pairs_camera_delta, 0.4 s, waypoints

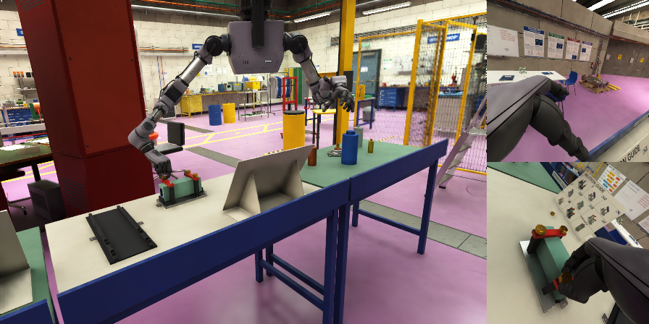R -386 69 1402, 4 96 29, 95 5 -30, 17, tips 15 29 124, 22 61 125, 5 62 125, -11 40 60, -27 38 55. L 392 -237 1253, -55 79 -26, -42 1 91, 96, tips 15 12 123, 26 -105 124, 5 -106 125, -16 -106 122, -40 -102 103. Base. Camera 569, -4 -96 -28

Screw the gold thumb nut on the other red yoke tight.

R: position x=-1 y=+1 z=-1 rotation rx=+1.6 ry=+42.0 rz=+12.2 grip=-15 thumb thumb_x=+4 thumb_y=+34 thumb_z=-15 index index_x=-1 index_y=-18 index_z=-8 middle middle_x=+0 middle_y=-18 middle_z=-9 ring ring_x=+0 ring_y=+1 ring_z=-4 little little_x=+0 little_y=+1 little_z=-3 | L: position x=+0 y=+0 z=+0 rotation rx=+0.0 ry=-0.1 rz=+0.0 thumb thumb_x=+0 thumb_y=+0 thumb_z=+0 index index_x=+0 index_y=+0 index_z=+0 middle middle_x=+0 middle_y=+0 middle_z=+0 little little_x=+0 little_y=+0 little_z=+0 | base forward=+0 left=+0 turn_left=+0.0
